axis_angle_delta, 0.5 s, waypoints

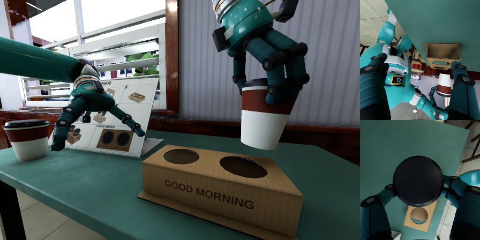R 355 -216 178, -10 -37 -93, -96 27 -1, 70, tips 0 -47 145, 12 42 141, -12 38 140. L 449 65 103, -64 -43 -64, 64 -76 -12, 126, tips 0 75 146, 12 -74 147, -12 -74 147. Base. Camera 178 -22 168, 96 -23 -14, -23 -97 0

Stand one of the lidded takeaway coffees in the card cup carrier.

right position: -0.8 4.1 -1.1; rotation: 0.03 -0.05 -1.00 4.5; gripper: 5.5; thumb: 0.0 1.6 -0.1; index: 0.0 -1.6 -0.3; middle: 0.0 -0.9 -0.1
left position: 0.0 0.0 0.0; thumb: 0.0 -0.1 0.0
base: 0.0 0.0 0.0
